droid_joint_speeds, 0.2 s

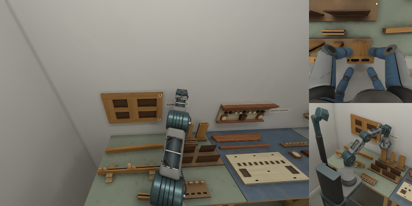R joints -38 57 42 56 -1 83 -63, 652 -59 211, 0 0 -100, 71 71 0, 60, tips 0 -39 157, 39 0 158, 0 40 157, -40 0 157. Torso joints 589. Base. Camera 30 158 785, 85 -5 -52, -5 -100 0

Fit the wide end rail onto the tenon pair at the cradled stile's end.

[-0.09, 0.11, 0.07, 0.18, 0.02, -0.25, -0.04, 0.68, 0.000, 0.019, 0.002, -0.018, 0.000, 0.000, 0.000, -0.018, 0.000, 0.019, 0.000, 0.000, 0.000, 0.000, 0.000, 0.00]
